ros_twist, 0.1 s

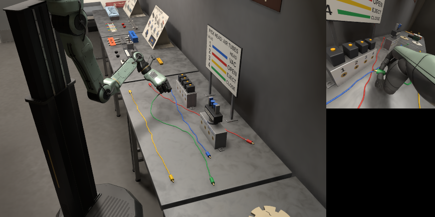R 321 447 961, 29 26 -92, 84 -52 12, 3, tips 22 39 129, 25 67 131, 8 54 76, -14 52 67. Base. Camera 956 -1050 1862, -34 77 -53, 92 38 -4

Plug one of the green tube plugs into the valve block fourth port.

twist: {linear: {x: 0.121, y: -0.079, z: -0.050}, angular: {x: 0.00, y: -0.08, z: -0.73}}
gripper: {position: 0.000}
thumb: {thumb_x: 0.000, thumb_y: 0.000, thumb_z: 0.000}
index: {index_x: 0.000, index_y: 0.000, index_z: 0.000}
middle: {middle_x: 0.000, middle_y: 0.000, middle_z: 0.000}
ring: {ring_x: 0.000, ring_y: 0.000, ring_z: 0.000}
cmd_vel: {linear: {x: 0.000, y: 0.000}, angular: {z: 0.00}}
